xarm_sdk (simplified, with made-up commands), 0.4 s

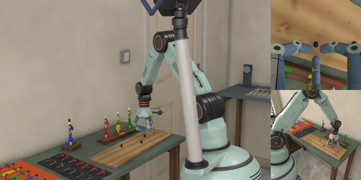R 431 -157 41, 0 1 -100, 4 100 1, 21, tips 0 -19 133, 15 9 132, -16 10 132. Base. Camera -676 1250 679, 62 -75 -22, -77 -63 -2
arm.set_servo_cartesian([431.5, -156.8, 41.0, 179.6, -0.3, 177.6])
arm.set_gripper_position(124)
arm.move_thumb(0.0, -18.7, 132.9)
arm.move_index(15.5, 8.6, 132.2)
arm.move_middle(-16.1, 9.6, 132.2)
base.move(0.0, 0.0, 0.0)

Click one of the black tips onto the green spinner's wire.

arm.set_servo_cartesian([431.1, -156.9, 35.0, 179.6, -0.2, 177.6])
arm.set_gripper_position(123)
arm.move_thumb(0.0, -18.6, 132.9)
arm.move_index(15.5, 8.7, 132.1)
arm.move_middle(-15.4, 8.8, 132.1)
base.move(-0.1, 0.0, 0.0)
